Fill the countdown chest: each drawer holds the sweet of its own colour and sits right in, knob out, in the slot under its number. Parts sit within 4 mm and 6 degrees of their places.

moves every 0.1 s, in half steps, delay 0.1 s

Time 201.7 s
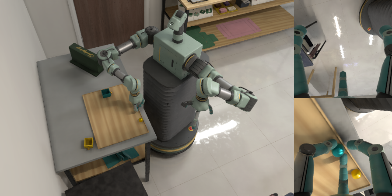C552 R487859516508600503578496438025t500478646i514508644m480513647e434790564 L571788450500600500433500574142t500582647i571459647m429459647e632764457

R452450529
R418454547
R391466563
R380476568
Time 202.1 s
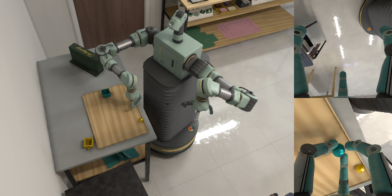C552 R477851521508600503578496438022t500479647i512506643m481514647e428783576 L571788450500600500433499574142t500582647i571459647m429459647e632764457

R377482572501500502500m507490496
R377482572
R377482572
R379484571499500502500
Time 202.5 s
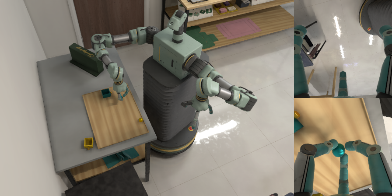C552 R455848533507600503578496438022t500479647i512506643m481514647e421779598 L571788450500600500433500574142t500582647i571459647m429459647e632764457

R386492567
R400500558e496490572
R429512542e499494546
R459522524e500502521
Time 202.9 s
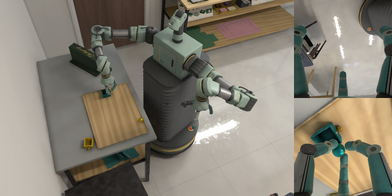C552 R435847544507600502578496438022t500479647i512506643m481514647e420777613 L571788450500600500433500574142t500582647i571459647m429459647e632764457

R484520511e499510504
R495508504
Rm507489496
hold
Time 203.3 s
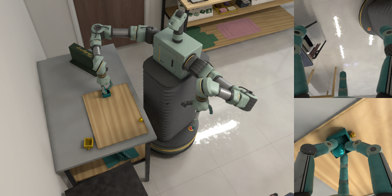C552 R431850546506600502578496438022t500479647i512506643m481514647e420778614 L571788450500600500433500574142t500582647i571459647m429459647e632764457

hold
hold
hold
R502498501
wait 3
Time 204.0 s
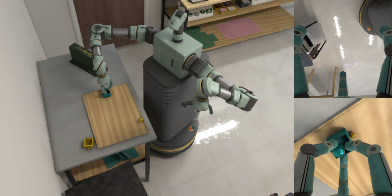C552 R432851546506600502578496438022t500479647i512506643m480513647e420778614 L571788450500600500433500574142t500582647i571459647m429459647e632764457

Rt500504499m503494498
R502500499t500501500m501500500
Rt500499500i501501500m499501500
Rt500497499i503502500m498501500
R501496502t500496499i504502500m496501499
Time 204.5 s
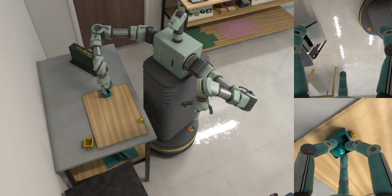C552 R432851546506600502578496438024t500478648i512506643m480515648e420778613 L571788450500600500433500574142t500582647i571459647m429459647e632764457

Rt500492499i509505501m493502499
Rt500485500i517510503m487506500
R501496504t500480500i523514503m482509500
Rt500476500i526516502m478511500
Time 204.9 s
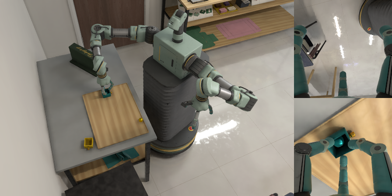C552 R432851546506600502578496438049t500465647i524514645m470519647e420778613 L571788450500600500433500574142t500582647i571459647m429459647e632764457

Rt500480500i522513501m482509500
Rm489506499
hold
R502498501t500497500i504502500m497502500
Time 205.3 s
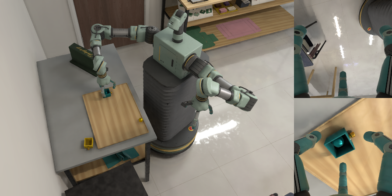C552 R432850546506600502578496438098t500443647i549528647m450529647e420778614 L571788450500600500433500574142t500582647i571459647m429459647e632764457

R510496497498492499500t500496500i504502500m497502500
R522492489493484496500
R533490484488474493500
R541488482485470492500
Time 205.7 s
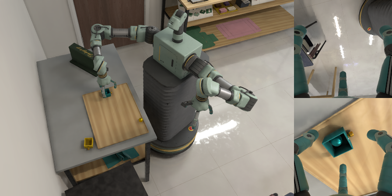C552 R434850545508600500582494443106t500439647i552530647m448530647e420779613 L571788450500600500433500574142t500582647i571459647m429459647e632764457

R539488482487470491500
R533492486490474493500
R521504492
R510516497498492499500
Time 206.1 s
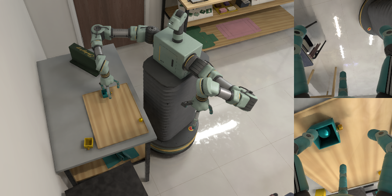C552 R441848541513599495590486459106t500439647i553530647m447531647e420780613 L571788450500600500433500574142t500582647i571459647m429459647e632764457

R502522501
R501520502
R502512501
R506504498
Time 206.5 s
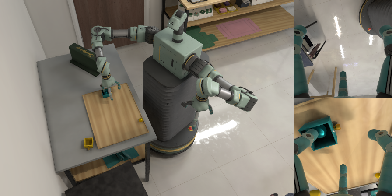C552 R441852541513599494591486461106t500439647i553530647m447531647e420782612 L571788450500600500433500574142t500582647i571459647m429459647e632764457

R507498496
R507498496
Rt500501500
R502496501
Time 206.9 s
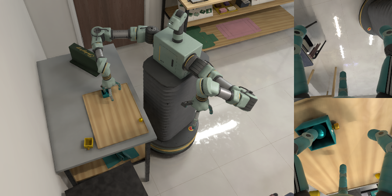C552 R442853540513599494591486461106t500438647i553530647m447531647e420782611 L571788450500600500433500574142t500582647i571459647m429459647e632764457

R501484502
R500474506500502500500
R493474519502514508500
R487484533505528517500
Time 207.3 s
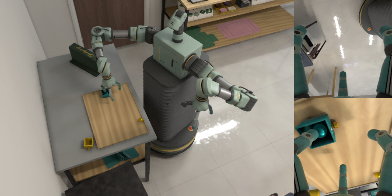C552 R442850540513599495590486460106t500439647i553530647m447531647e420780612 L571788450500600500433500574142t500582647i571459647m429459647e632764457

R479496544507538523500
R479504544509540522500
R486506531507528517500
hold
